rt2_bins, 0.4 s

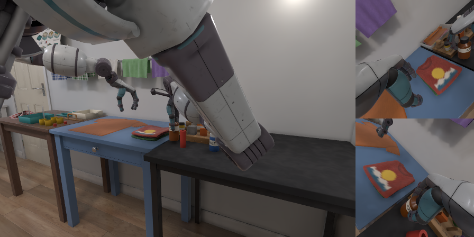R 684 150 875, 0 -1 -100, 86 50 0, 43, tips 22 25 153, 30 89 154, 6 89 155. L 633 433 956, 0 0 -100, -99 15 0, 60, tips 22 -18 153, 30 -98 154, 6 -98 154. Base. Camera -110 -418 1120, 81 55 -21, 56 -83 -1

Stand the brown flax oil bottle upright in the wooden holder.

0 133 125 169 128 128 127 195 128 128 128 128 128 128 128 128 128 128 128 128 128 128 128 125 128 128 128 128 128 128 128 128 128 128 128 128
